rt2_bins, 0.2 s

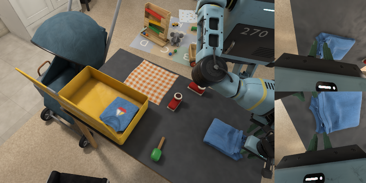R 390 74 77, 11 -9 -99, -32 -95 5, 20. L 497 42 78, -12 -1 -99, -31 -95 5, 20. Base. Camera 806 -341 806, -54 -16 -82, -28 96 0

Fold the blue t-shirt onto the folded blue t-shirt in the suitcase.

0 128 124 128 130 128 128 209 125 125 128 130 128 128 215 128 128 128
